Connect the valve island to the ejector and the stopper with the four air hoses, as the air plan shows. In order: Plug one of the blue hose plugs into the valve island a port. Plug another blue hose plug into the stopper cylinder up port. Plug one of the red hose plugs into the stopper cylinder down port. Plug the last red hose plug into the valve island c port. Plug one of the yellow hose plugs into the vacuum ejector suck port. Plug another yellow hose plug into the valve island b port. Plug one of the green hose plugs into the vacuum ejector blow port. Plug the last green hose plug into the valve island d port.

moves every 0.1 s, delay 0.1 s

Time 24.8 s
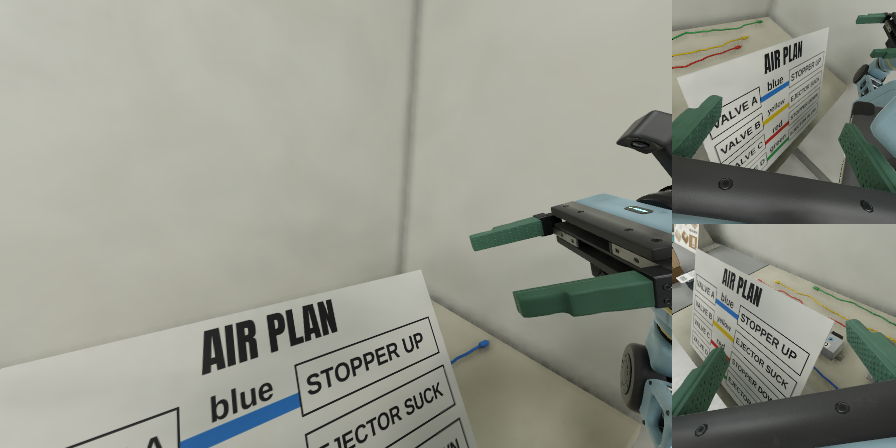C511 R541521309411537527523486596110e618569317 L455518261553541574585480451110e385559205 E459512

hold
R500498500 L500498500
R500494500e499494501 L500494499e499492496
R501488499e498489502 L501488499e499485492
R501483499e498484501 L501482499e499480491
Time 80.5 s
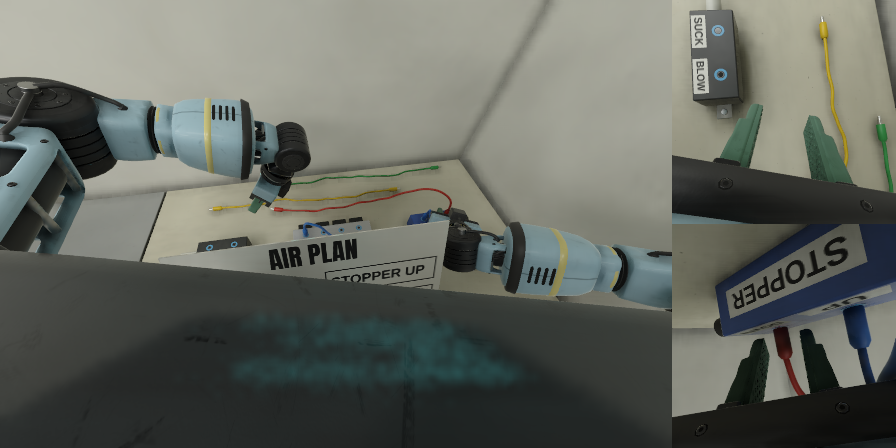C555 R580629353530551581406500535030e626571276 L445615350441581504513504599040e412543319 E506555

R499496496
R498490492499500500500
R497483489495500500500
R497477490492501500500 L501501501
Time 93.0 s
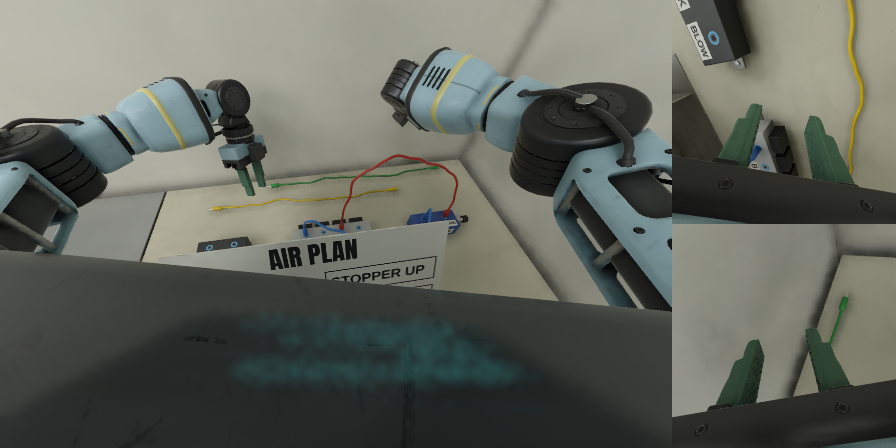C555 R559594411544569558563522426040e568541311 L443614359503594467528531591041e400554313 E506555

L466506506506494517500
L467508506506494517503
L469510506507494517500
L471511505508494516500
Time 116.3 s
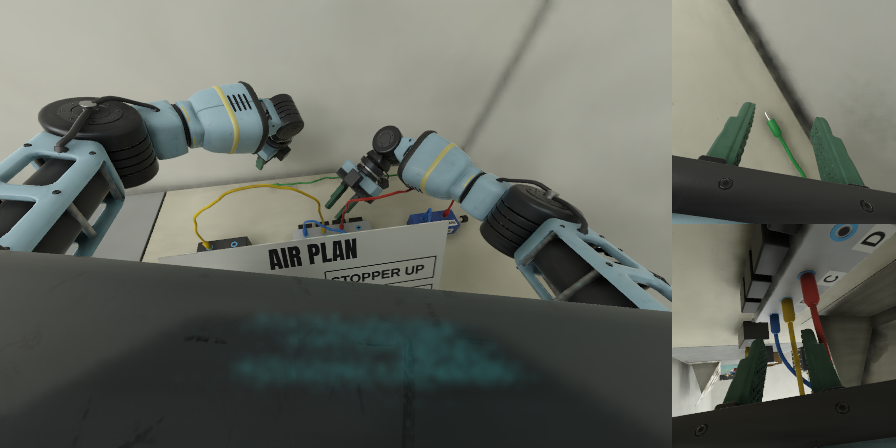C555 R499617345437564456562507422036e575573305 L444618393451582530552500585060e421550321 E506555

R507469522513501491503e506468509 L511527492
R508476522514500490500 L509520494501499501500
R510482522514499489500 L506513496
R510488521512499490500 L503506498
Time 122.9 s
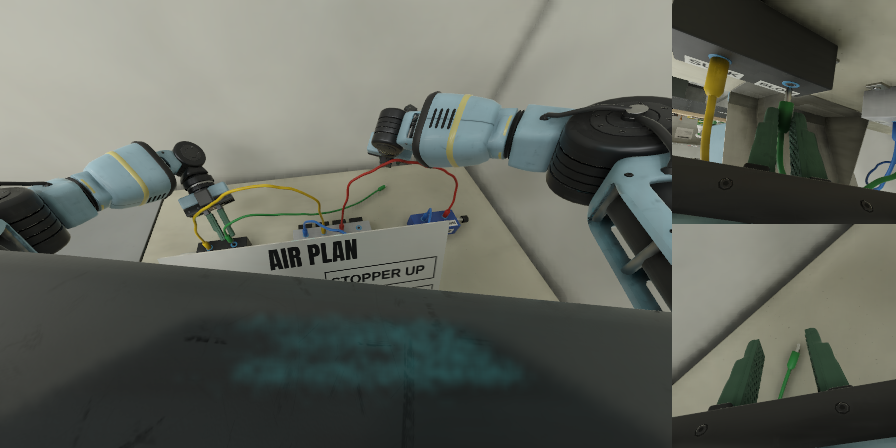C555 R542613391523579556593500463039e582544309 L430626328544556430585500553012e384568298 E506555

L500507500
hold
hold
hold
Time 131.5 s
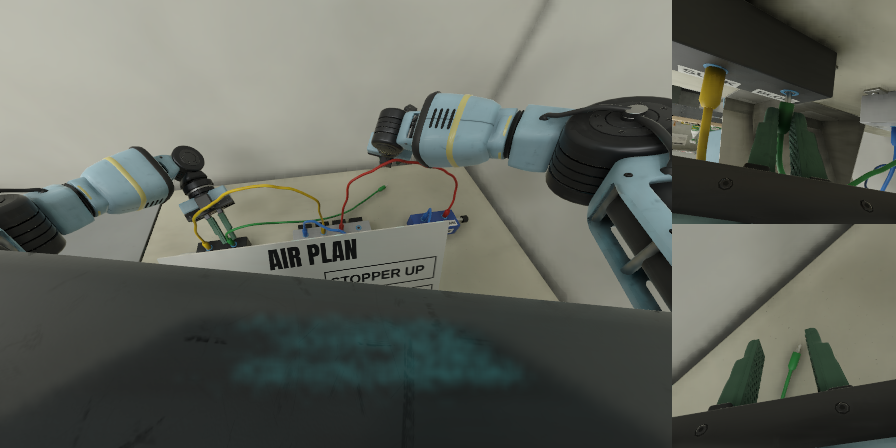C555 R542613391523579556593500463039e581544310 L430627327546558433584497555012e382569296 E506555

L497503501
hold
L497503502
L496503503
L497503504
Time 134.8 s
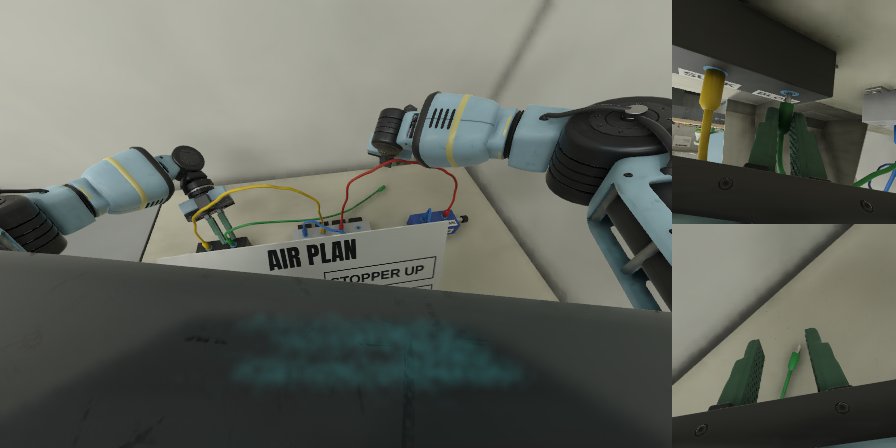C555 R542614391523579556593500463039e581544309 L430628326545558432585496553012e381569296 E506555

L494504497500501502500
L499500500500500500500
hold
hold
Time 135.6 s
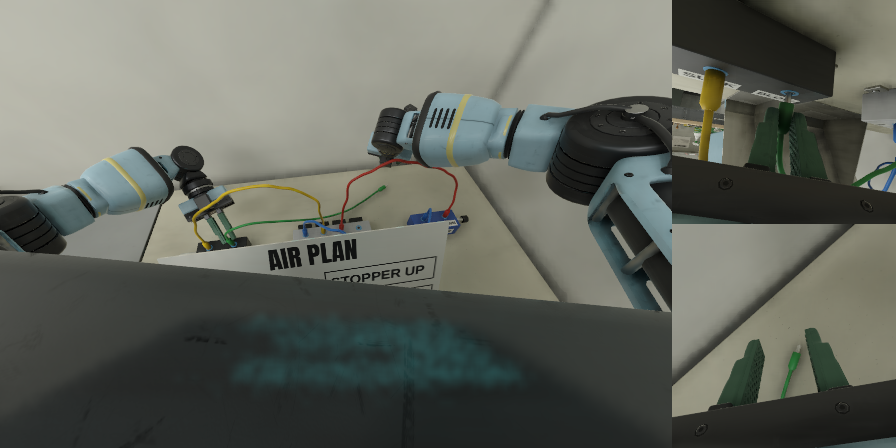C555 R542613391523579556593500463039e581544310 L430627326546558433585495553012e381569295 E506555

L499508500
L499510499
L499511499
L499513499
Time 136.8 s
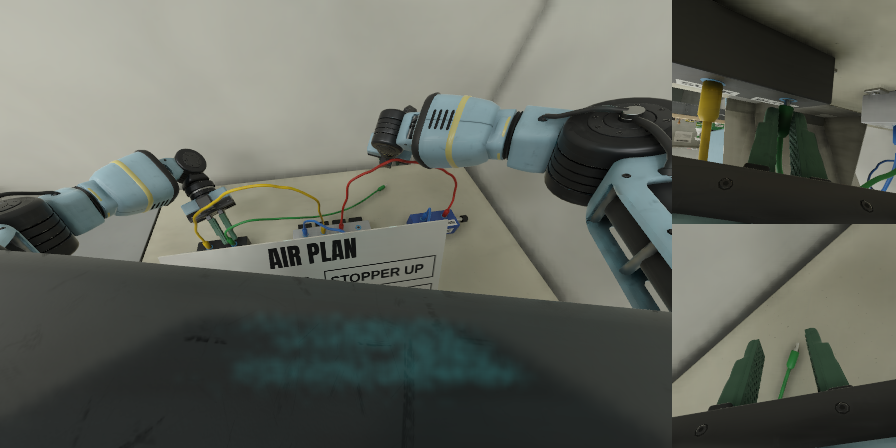C554 R542614391523579556593500463039e581544310 L430629327547555431585495553012e384571297 E506555

L499506498
L499503498
hold
hold
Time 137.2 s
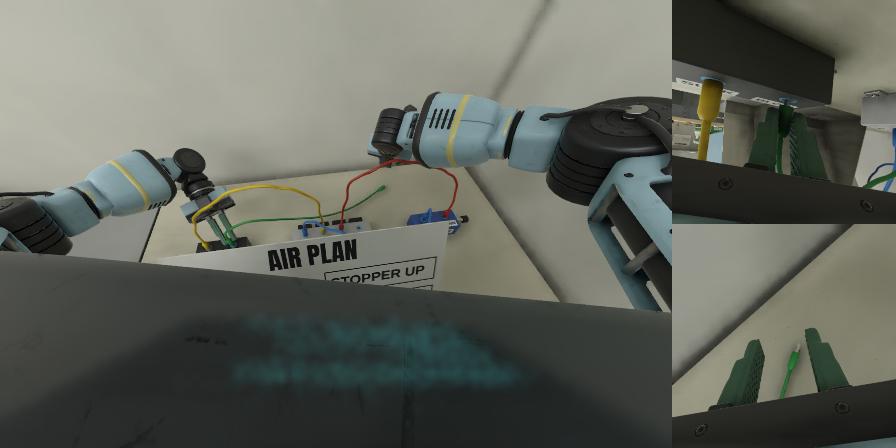C555 R542613391523579556593500463039e581544309 L430629326546557432584495553012e383571296 E506555

L499502499
hold
L499503499
L499505499
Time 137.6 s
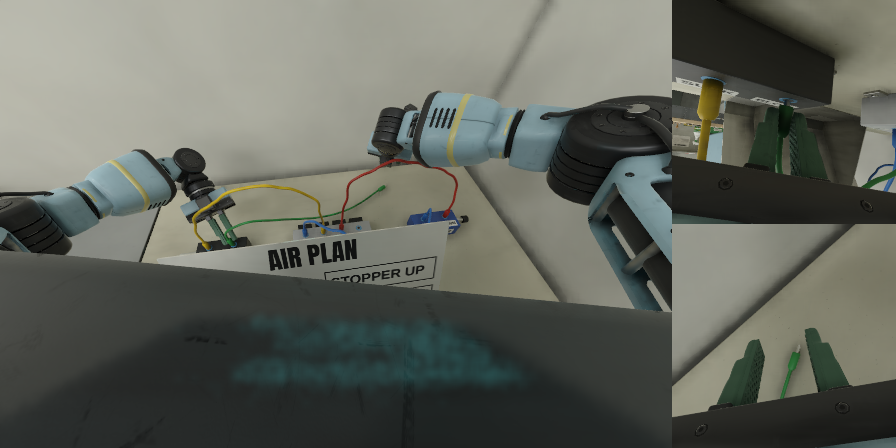C555 R542613391523579557593500463039e582544309 L430629327546558432584496553012e382570296 E506555

L499507499
L499510499
L499512499
L499515498
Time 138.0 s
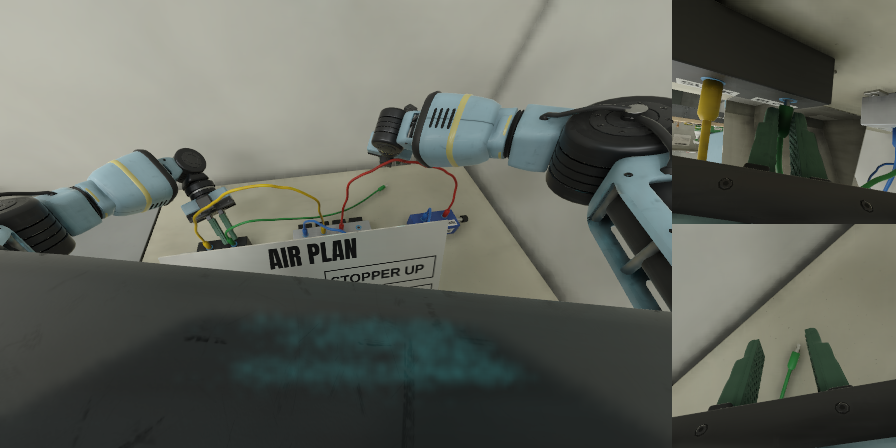C554 R542613391523579557593500463039e581544310 L430629327546557432585495553012e383571297 E506555

L499517498
L499518498
L499519498
hold
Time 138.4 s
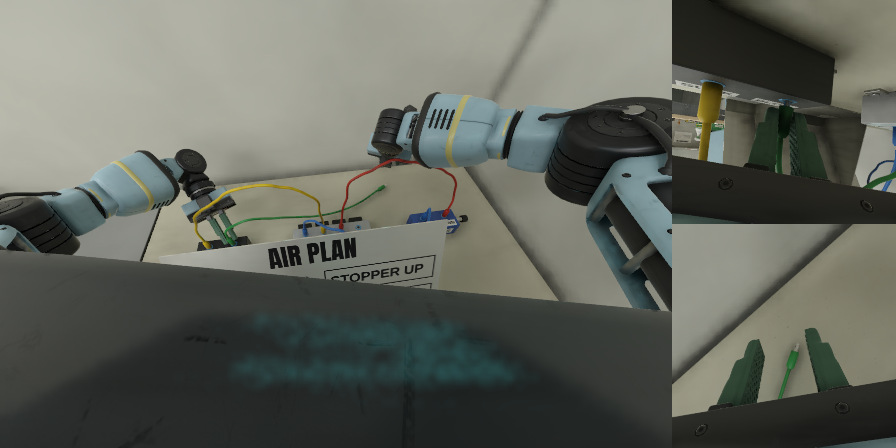C554 R542614391523579556593500463039e581544310 L430630328547555431585495553012e384572297 E506555

hold
L499513498
L499508498
L499504498
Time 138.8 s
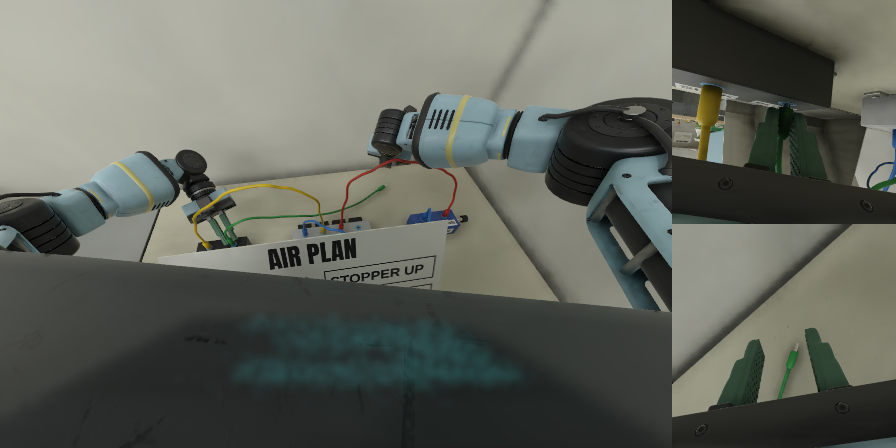C554 R542614391523580556593500463039e581544310 L430630327546556431585495553012e384572297 E506555

L499500498
L499499498
hold
hold
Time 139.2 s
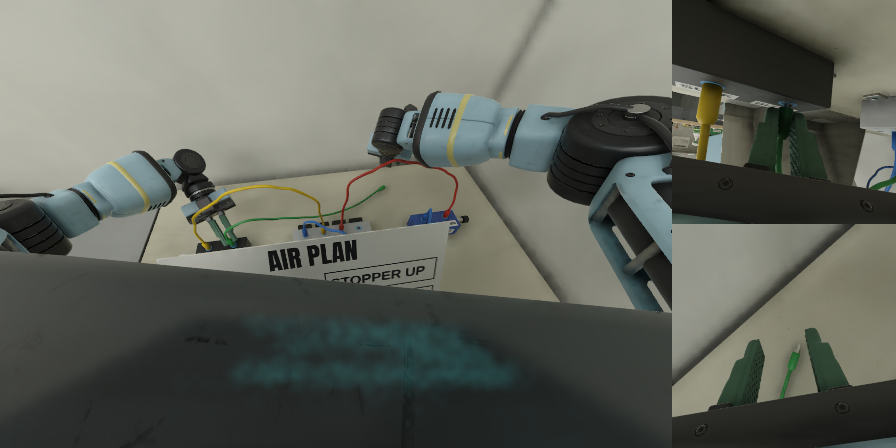C555 R542613391523579557593500463039e582544309 L430630326545558433584496553012e382571295 E506555

hold
L499500499
L500501499500501499510
L500501499500501499509
hold
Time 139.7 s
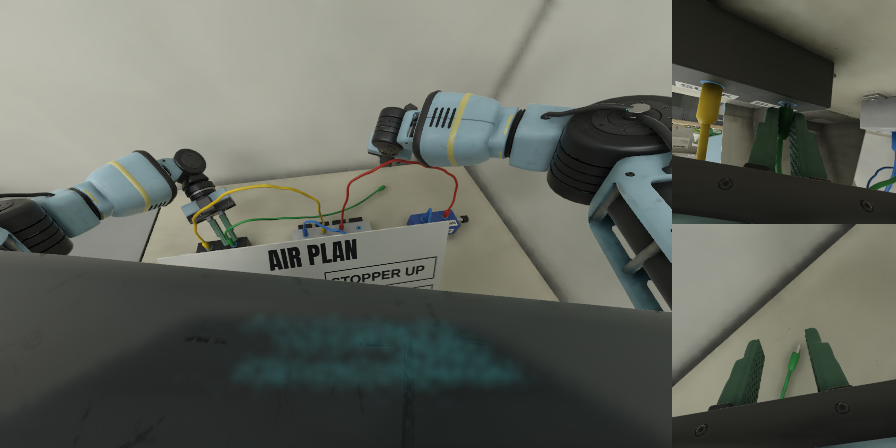C555 R542613391523579557593500463039e582543309 L430630327545558433585496553015e383571295 E506555

L500501500500500500500
L500500500
L499499500
L500498500
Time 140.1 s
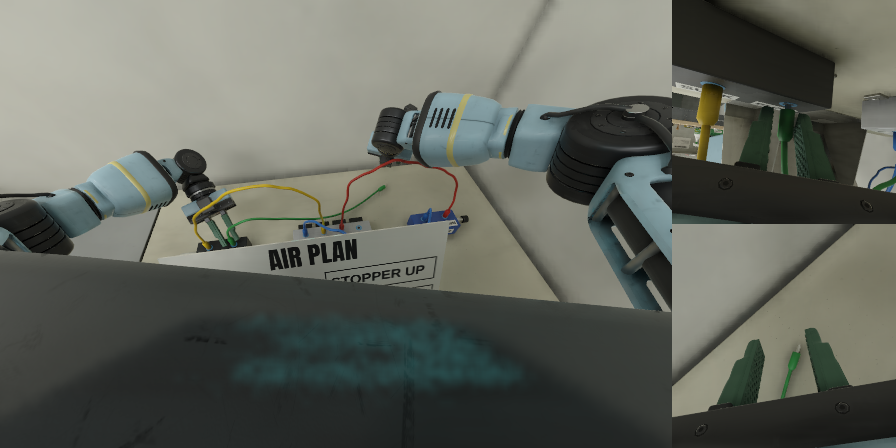C555 R542613391523579557593500463039e582544309 L430630327545558433585496553021e383571295 E506555

L500498500
hold
hold
L500501499500500500479
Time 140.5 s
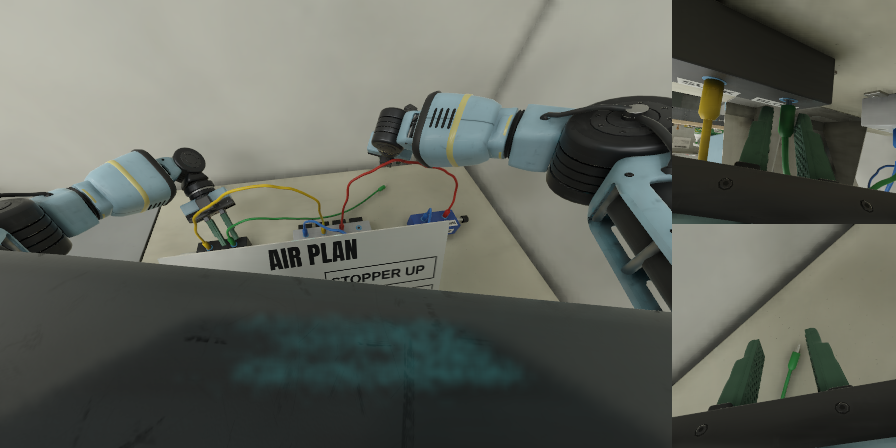C555 R542613391523579557593500463039e582544309 L430629327545558433585495553021e382571295 E506555

hold
L500501500
Le500497502
hold
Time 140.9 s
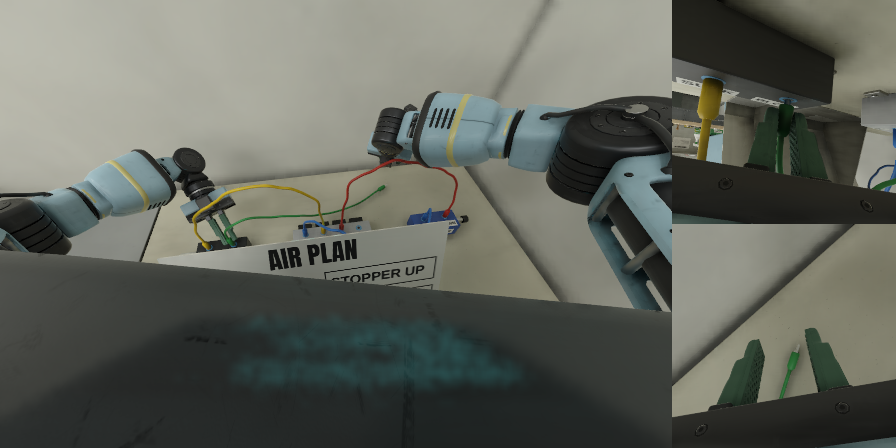C555 R542613391523579557593500463039e581544309 L430629327545558433585495553012e382571295 E506555

hold
hold
hold
L499504500
L499506500
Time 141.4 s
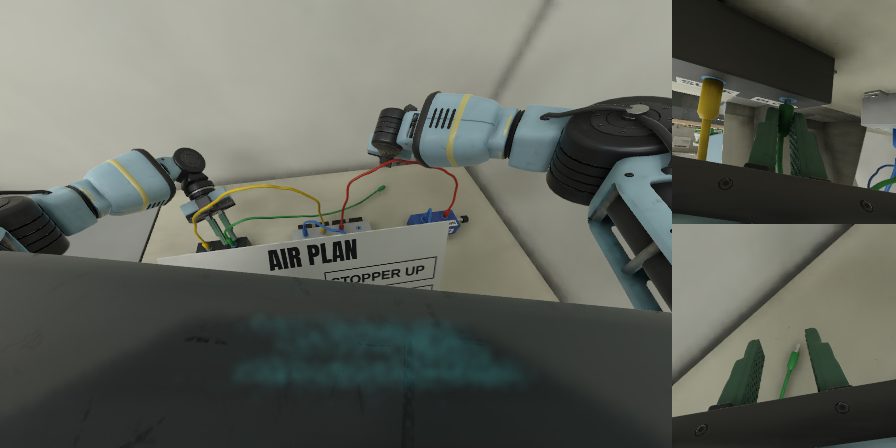C555 R542613391523579556593500463039e581544309 L430629327545558433585495553012e382570296 E506555

L500509500
L500511500
L500513499
L500515499
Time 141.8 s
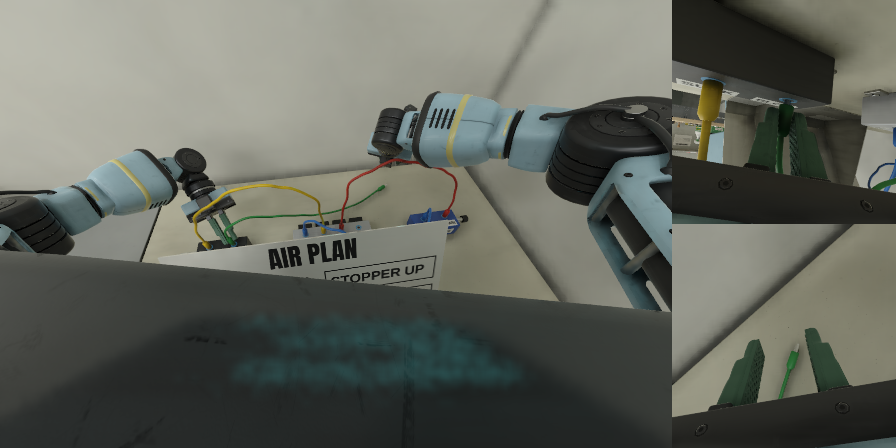C554 R542613391523579557593500463039e581544310 L430629327546557432585495553012e383571297 E506555

L500516499
L500517499
hold
L500515499
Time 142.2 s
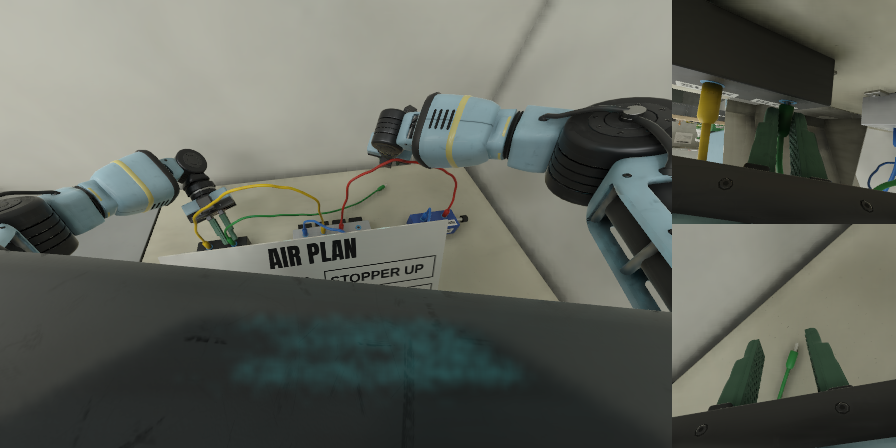C554 R542614391523579556593500463039e581544310 L430630328546556431585495553012e384571298 E506555

L500511499
L499506499
L499503499
L499500499
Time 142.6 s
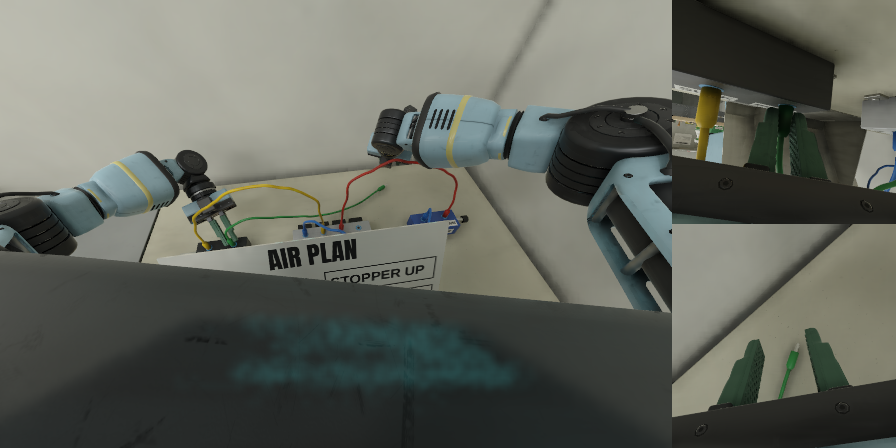C555 R542614391523579556593500463039e581544310 L430630327546557432585496553012e383571296 E506555

hold
hold
hold
hold
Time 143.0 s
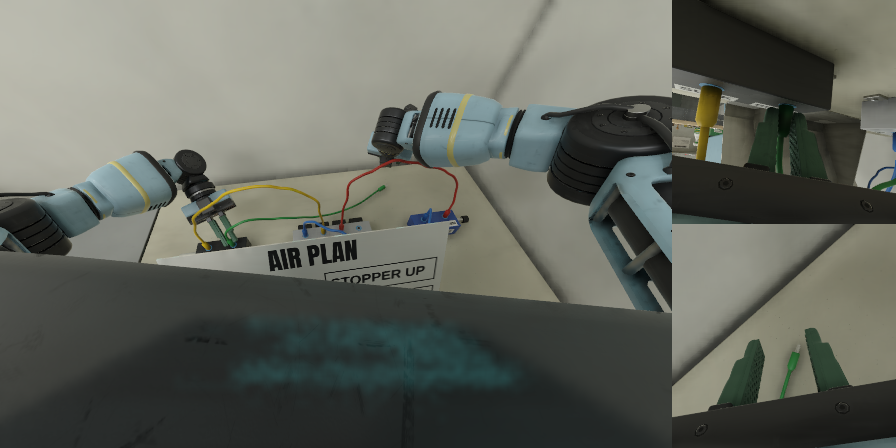C555 R542613391523579557593500463039e582543309 L430630326545558433585496553012e382571295 E506555

L499499500
L499498500
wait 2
L499498500500500500518
hold
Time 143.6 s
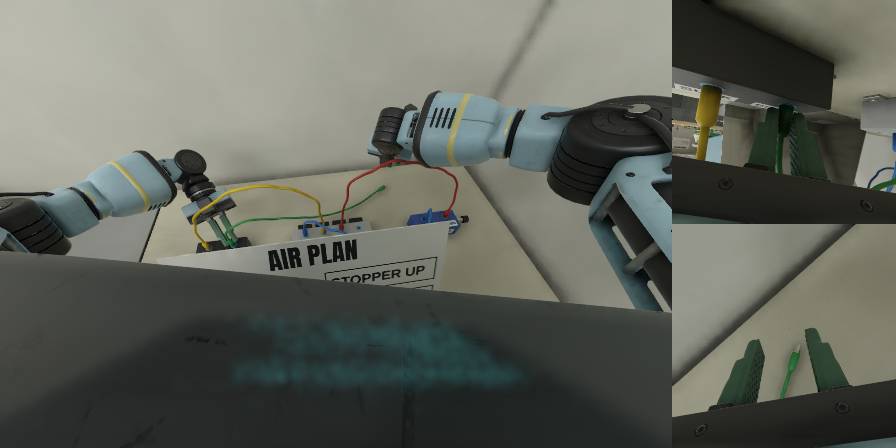C555 R542613391523579557593500463039e582543309 L430630326545559433585496553012e382570295 E506555

hold
hold
R500504500500501500503 L500498501
R499507499500502500500 L498494504501500501500
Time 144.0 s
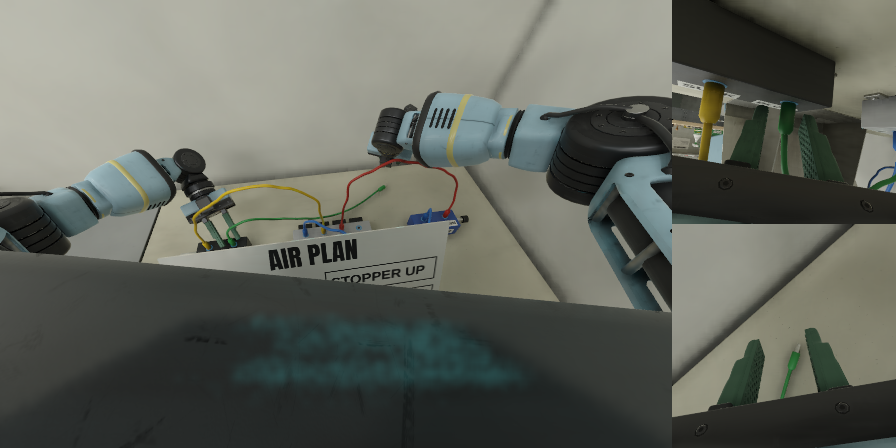C555 R542613391523579557593500463041e582544309 L430630327545559433585496553030e382570295 E506555

R498514498500505500504 L493489509503500502500
R496522498500508500500 L488483514506499504500
R495527498499510500504 L483478519507496505500
R495527498500511500500 L477475523507492505500
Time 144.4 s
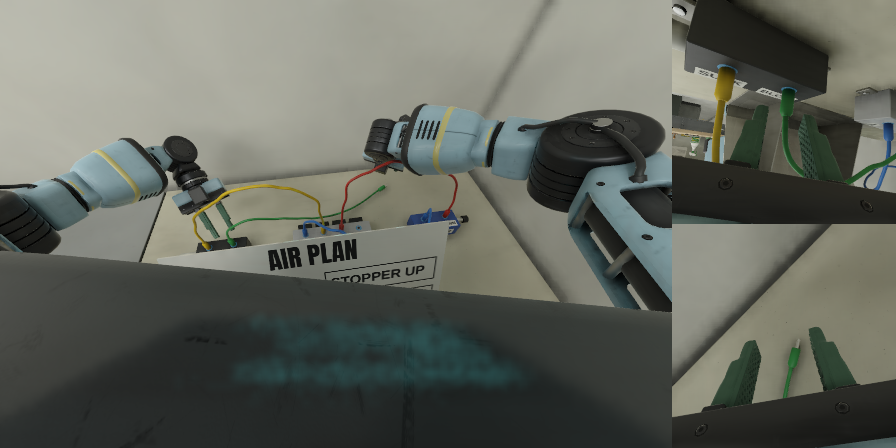C555 R541621390528579554589500454050e578548310 L426623331543565437584496554030e381567296 E506555

R496523498500509500500 L473472523506489503506
R497517498500506500500 L469469521505486501500e487481492
R499508500500503500500 L470465517504485499506e485480488
R500503500 L473460510504487497500
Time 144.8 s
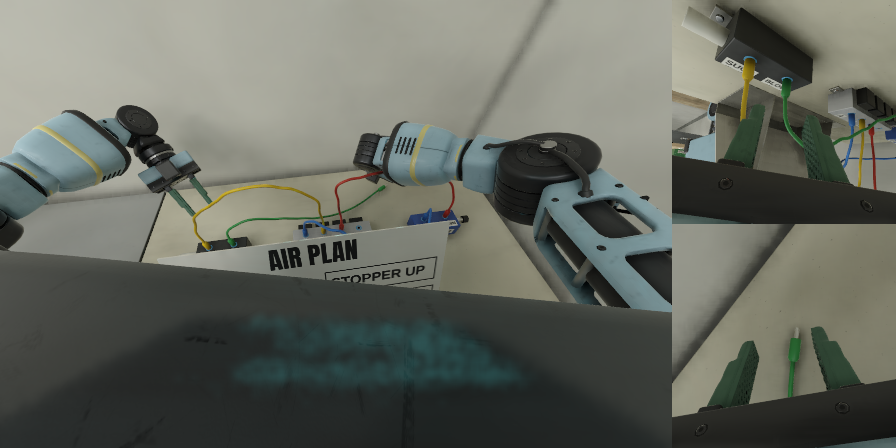C555 R539629390534579550583500444050e570555310 L414610341551571452573494568039e376560293 E506555

R500502499 L480459503505491494500
L486461498505494493500
R500500500 L491469495504497495500
L496479494503499496500
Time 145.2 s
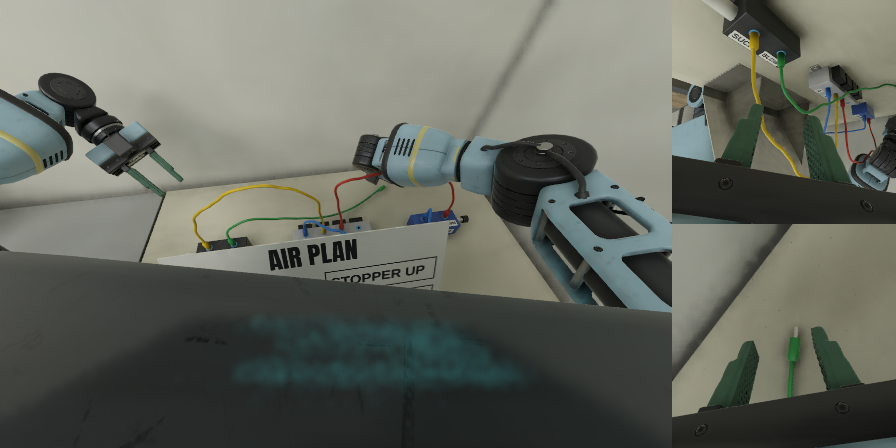C555 R539629390534580550583500444050e569556310 L406593342562570465562483576039e369553285 E506555

L500489496502500497500
L500496499
hold
L500500500
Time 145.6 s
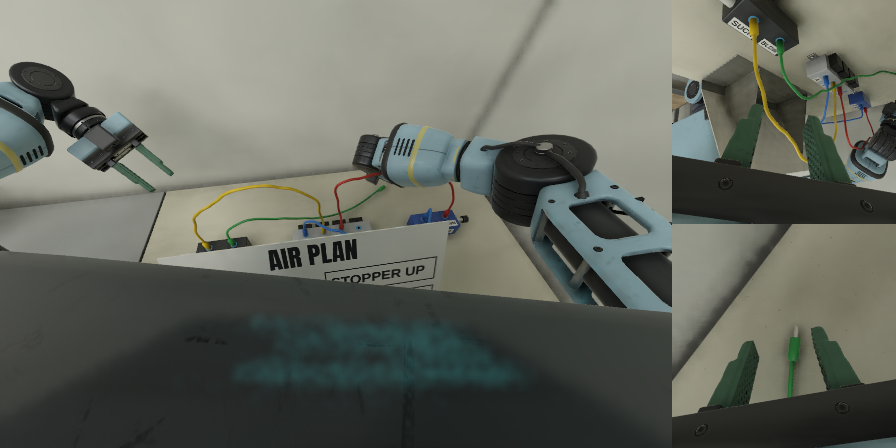C555 R539630389534580550583500444050e569556310 L405589340564569467562479576039e367552282 E506555

hold
R500503500500501500496
R501508499500503500500
R502515498500504500491
R503521499500505500500
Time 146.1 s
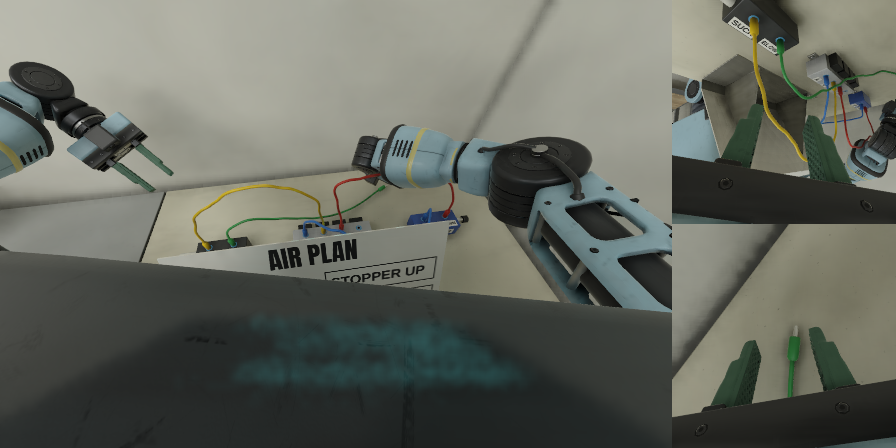C555 R539631389535580549582500442046e568557310 L405589340564569467562479576039e367552282 E506555

R502524499500505500500
R501520499500503500500
R501515500500502500500
R501509500
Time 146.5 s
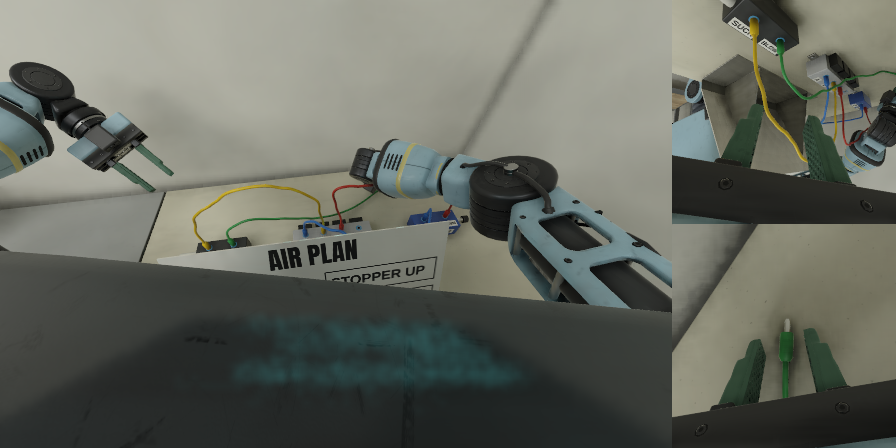C555 R540640389538580547578500437037e563564309 L405589340564569467562479576039e367552282 E506555

R500504500
hold
hold
R500501500500500500463
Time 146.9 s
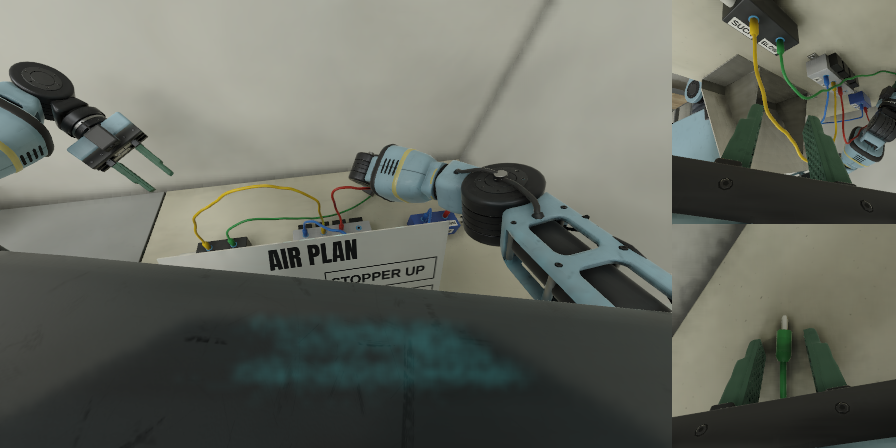C555 R540643389539580546577500436037e562566308 L405589340564569467562479576039e367552282 E506555

hold
hold
hold
hold
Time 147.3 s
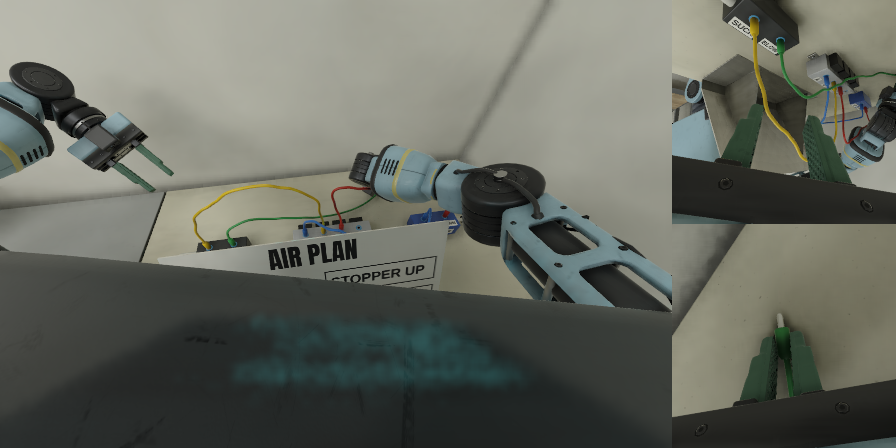C555 R540643389539580546577500436013e562566309 L405589340564569467562479576039e367552282 E506555

hold
hold
hold
R498497499498500501500
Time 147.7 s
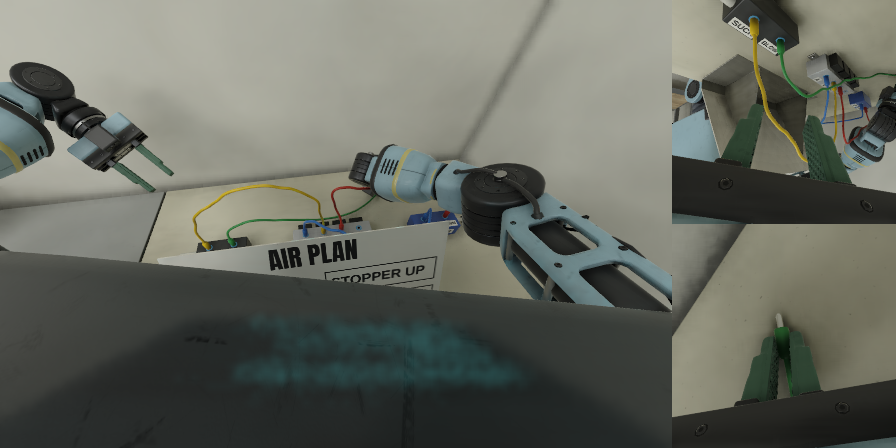C555 R540643389539580546577500436012e562566308 L405589340564569467562479576039e367552282 E506555

R497491498496501502500
R495482495492502503500
R493477492487502505500e498483503
R491473488484503507500e496481503
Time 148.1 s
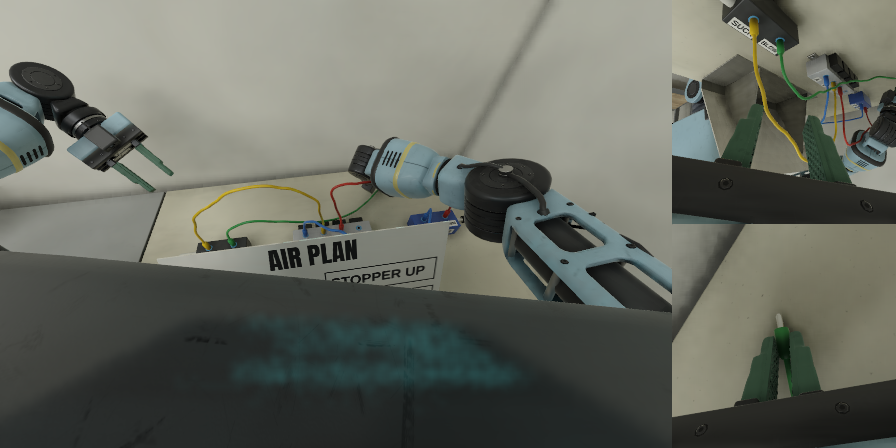C555 R539639388537584541576498435012e562563309 L405589340564569467562479576039e367552282 E506555

R488472485483503507500e495484503
R487475482483502508500e495487502
R487478480483502509500e496489502
R487478480483501510500
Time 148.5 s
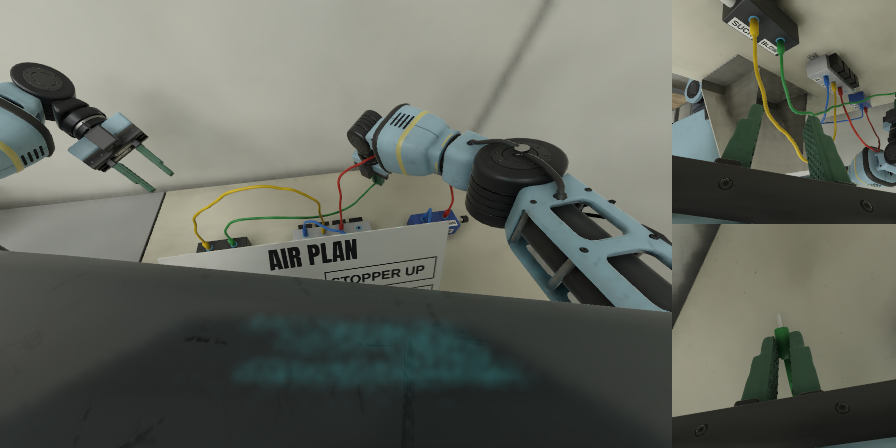C555 R534628381528594517575490434012e561556310 L405589340564569467562479576039e367552282 E506555

R487484477483501510500
R487485476484501510500
R487487475484500511500
R487491475485500512500
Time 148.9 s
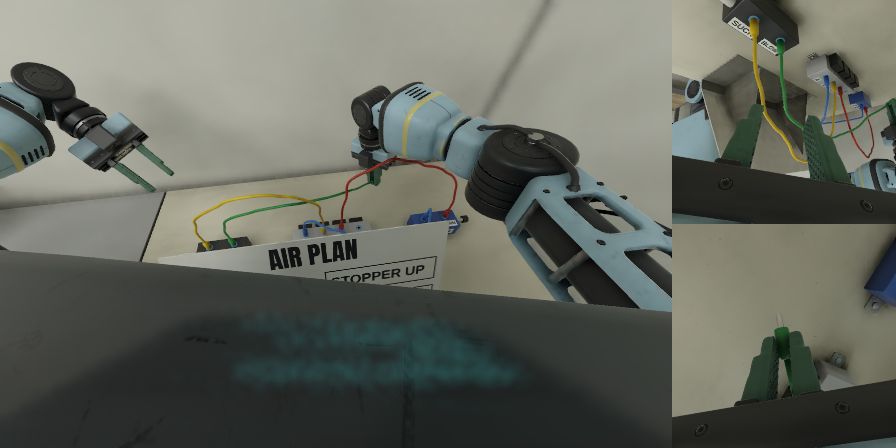C555 R528619372514599492576485437012e560553311 L405589341564569467562479576039e367552282 E506555

R487494475485501513500
R488497475485501513500
R489499476486501514500
R489502477487502514500
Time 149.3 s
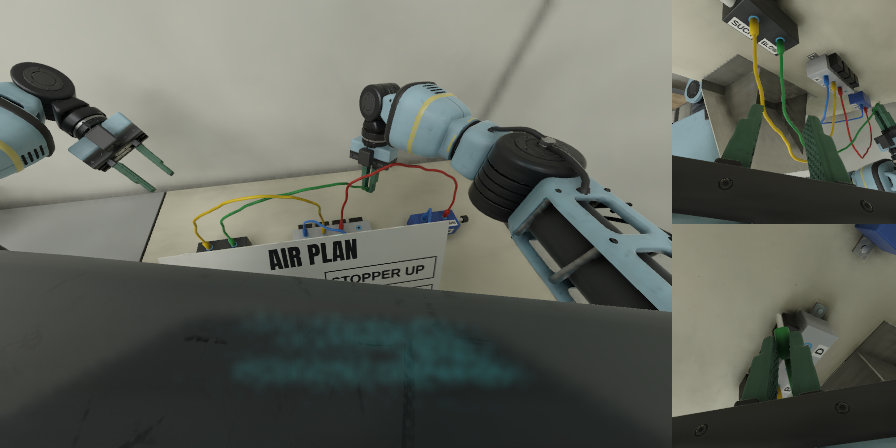C555 R522616361495595470578485440012e563555311 L405589341564569467562479576039e367552282 E506555

R489504478488502514500
R490507479488502515500
R492509480488503515500
R493511482488504515500e510518495
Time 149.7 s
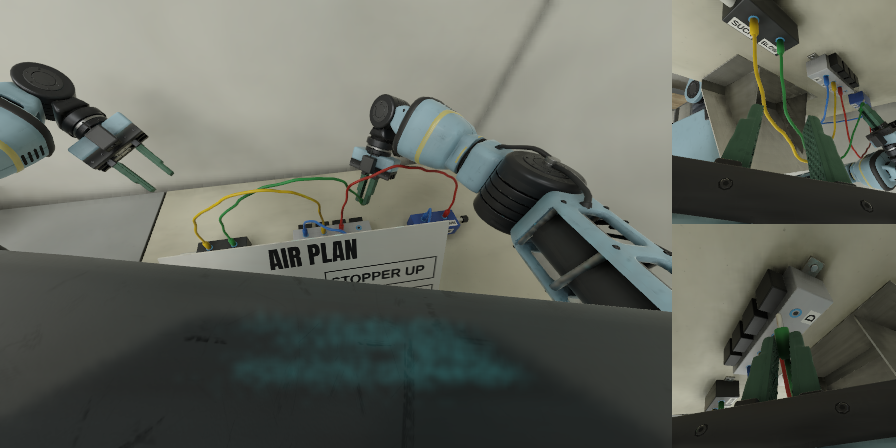C555 R518617351474585453579491440012e568562309 L405589341564569467562479576039e367552282 E506555

R494512485489505515500
R496513488490505514500
R496512490491504512500
R497509493494503508500
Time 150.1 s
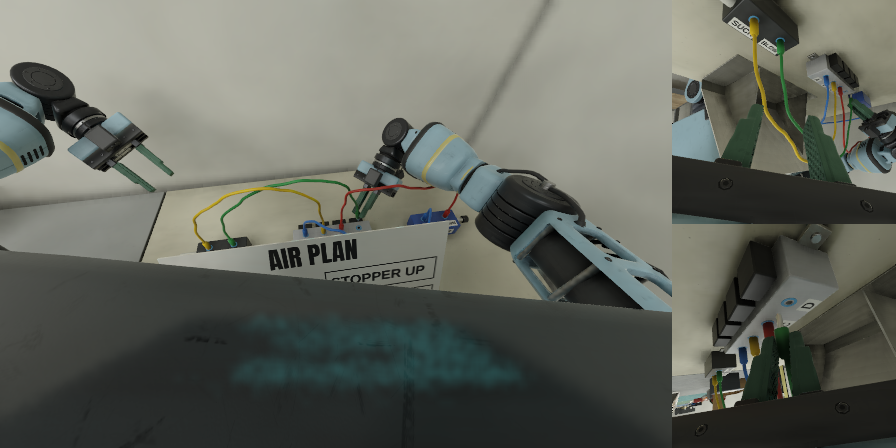C555 R515622344453568443576498435012e572571306 L405589340564569467562479576039e367552282 E506555

R498506496496502505500
R500503498
hold
hold
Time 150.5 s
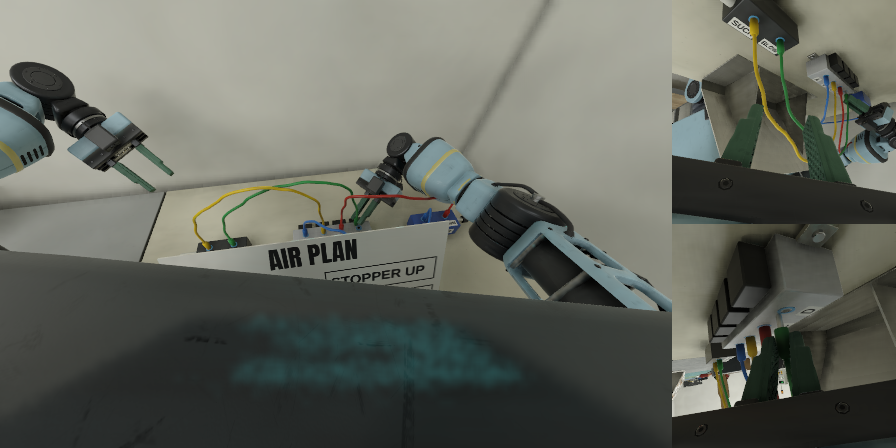C555 R514625342446559440574500433012e571575305 L405589340564569467562479576039e367552282 E506555

hold
R501499500499500500500
R502497500
R504498500
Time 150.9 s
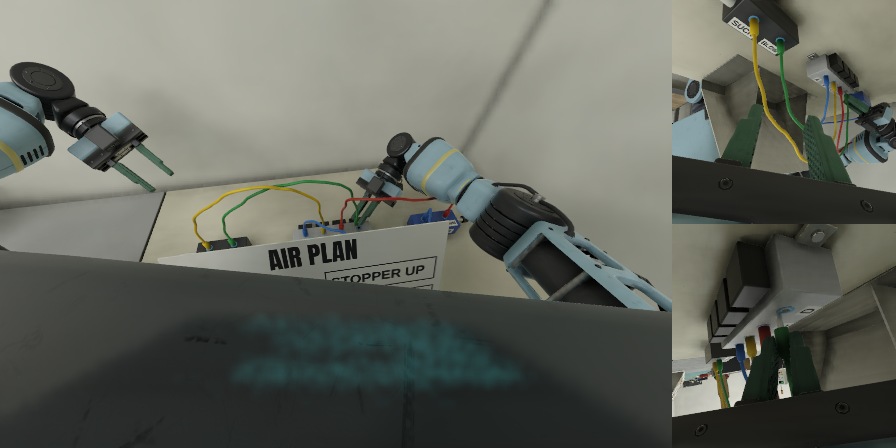C555 R515625342446559440574500433012e571575305 L405589340564569467562479576039e367552282 E506555

R506501499499500499500
R505504498
R503506499
R501506500
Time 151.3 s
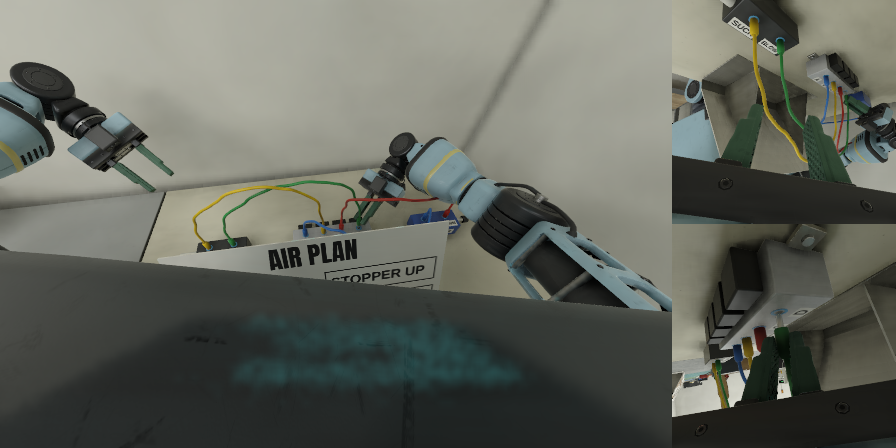C555 R517625341446558439574498433012e572575305 L405589340564569467562479576039e367552282 E506555

R500505500
hold
hold
R501506500
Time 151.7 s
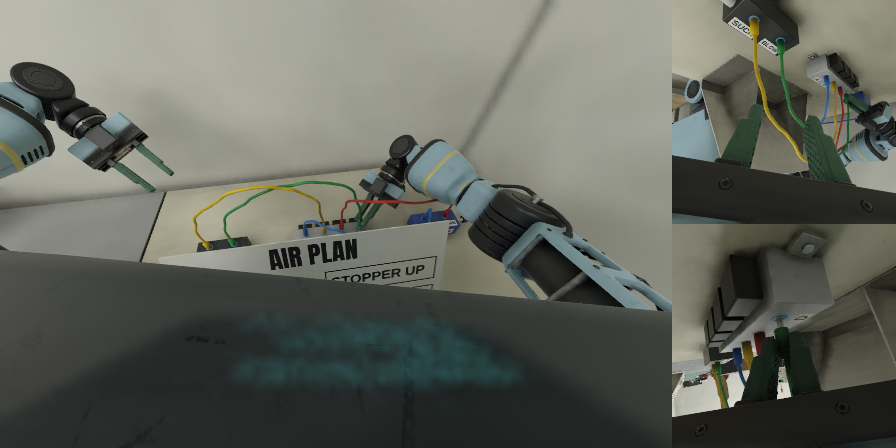C555 R517626342446558439574498433012e571575305 L405589341564569467562479576039e367552282 E506555

R501508500
R501509500
R501510500
R501512500
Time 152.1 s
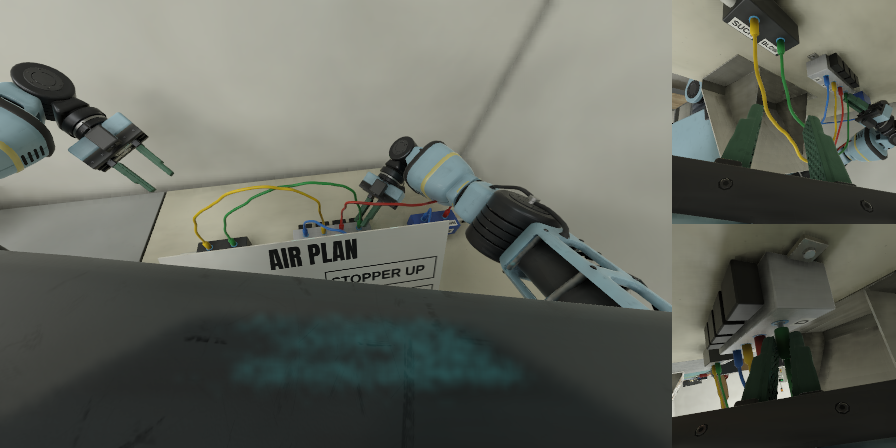C555 R517628342446558439574499433012e570576305 L405589341564569467562479576039e367552282 E506555

R501513500
R500514500
hold
R501511500
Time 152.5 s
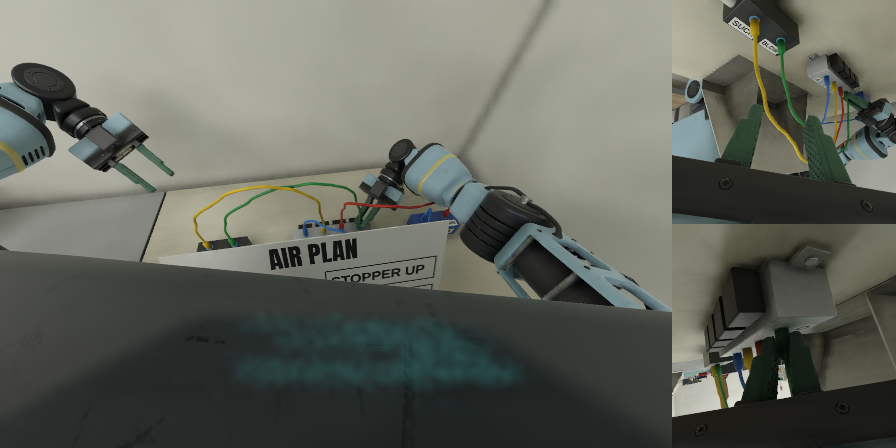C554 R517629342445557438574499433012e568576305 L405589341564569467562479576039e367552283 E506555

R501510500
R501508500
R501504500
R501501500
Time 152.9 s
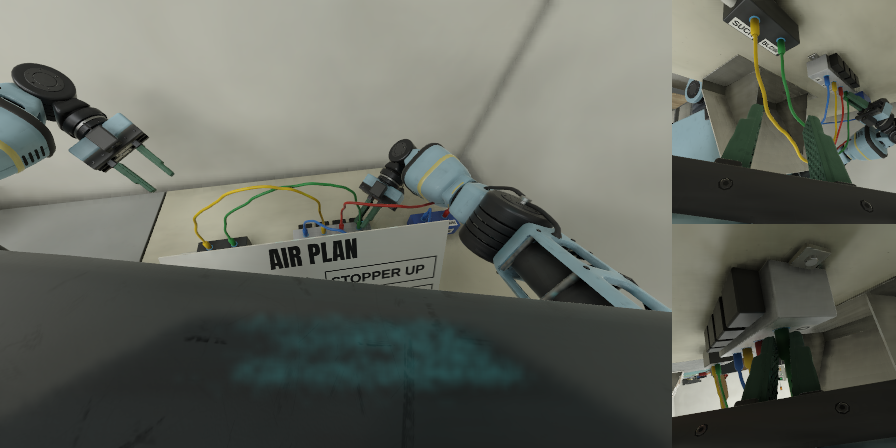C554 R517629342446557438574499433012e568576305 L405589341564569467562479576039e367552283 E506555

R500498500
hold
hold
hold
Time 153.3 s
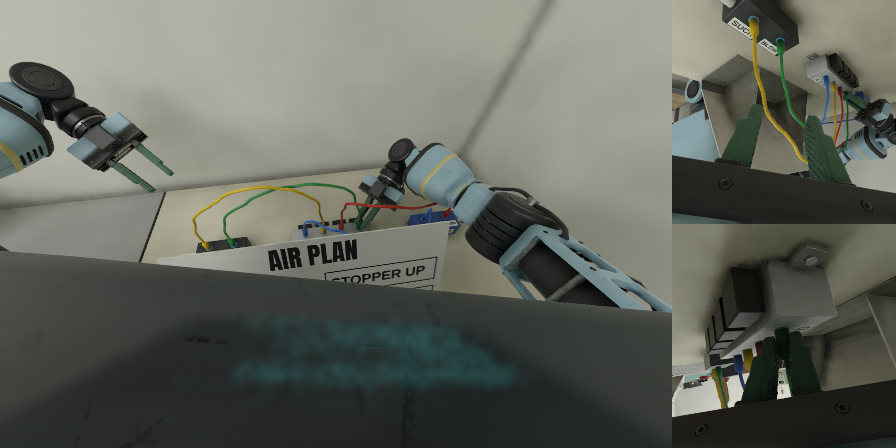C555 R517629341446559439574498433012e570576304 L405589340564569467562479576039e367552282 E506555

hold
R500500500500500500500
hold
hold
hold
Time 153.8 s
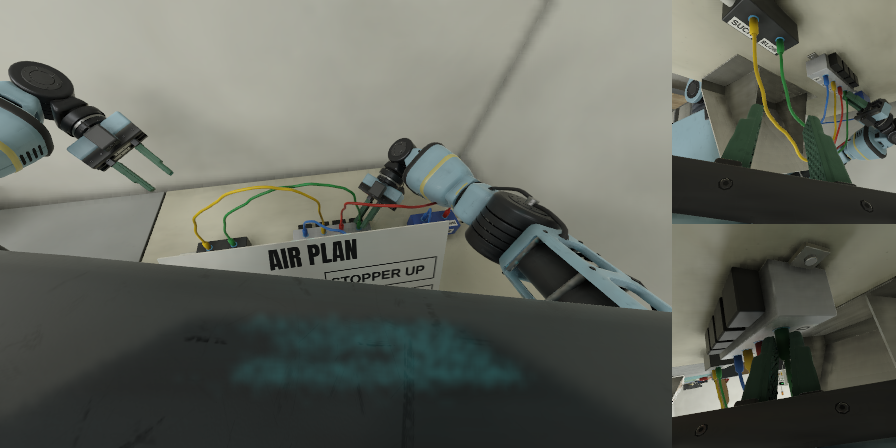C555 R517629341447559439574498433012e570576305 L405589340564569467562479576039e367551282 E506555

hold
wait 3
R500500500500500500518
hold
hold
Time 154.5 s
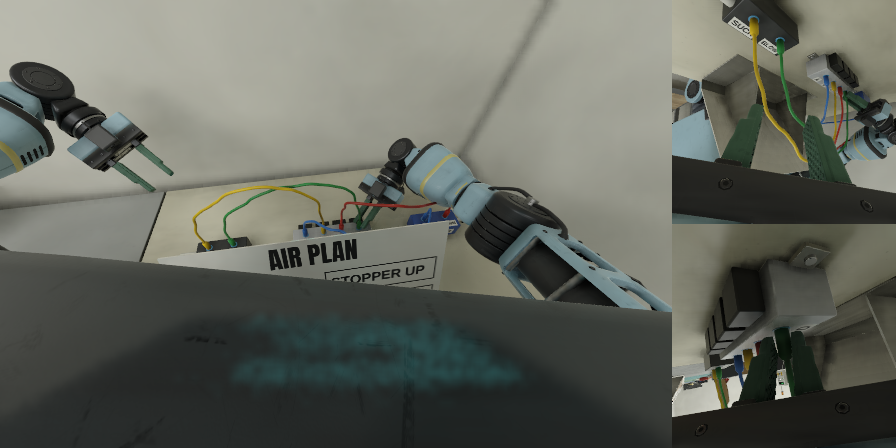C555 R517629341447559439574498433022e570576305 L405589340564569467562479576039e367552282 E506555

hold
hold
R502497501
R505492504501500499500
R507486509504500498500
